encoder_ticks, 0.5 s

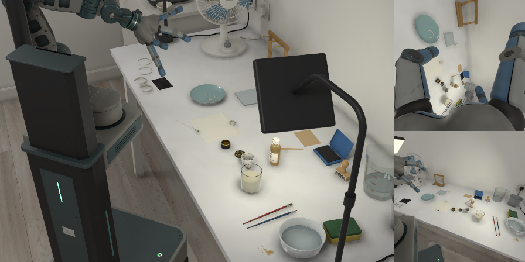R joints -85 135 -24 140 0 10 50, 339 -148 320, 52 -62 -58, -35 -78 52, 125, tips 0 -71 158, 124 0 139, 0 73 158, -124 0 139. Torso joints 550. Camera -1228 -946 1213, 73 34 -59, 40 -91 -2
1082,3581,1771,3641,2047,2163,2622,125,0,-71,158,124,0,139,0,73,158,-124,0,139,550

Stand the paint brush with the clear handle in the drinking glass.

1203,3589,1827,3657,1941,2217,2343,85,0,-49,158,124,0,138,0,52,158,-124,0,138,550
